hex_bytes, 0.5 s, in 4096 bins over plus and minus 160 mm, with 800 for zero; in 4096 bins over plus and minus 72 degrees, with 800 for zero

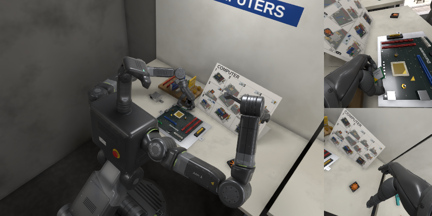R 367 776 707, 0 100 0, 69 0 72, 96, tips 15 -12 123, 21 106 124, 4 106 125, -13 107 122, -28 104 102. L 147 1101 1145, -29 90 -33, -90 -13 43, 21, tips 17 -21 107, 17 -71 108, 6 -44 67, -10 -40 59, -21 -40 54. Base. Camera 1110, 0 69 72, 100 -1 0

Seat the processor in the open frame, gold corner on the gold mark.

80080080080080080000080080080080080080080080080080080080080080080086F8226E6800800800EEA80082880D8087D780F8007F98007F57EA8087FA7F9806800800800
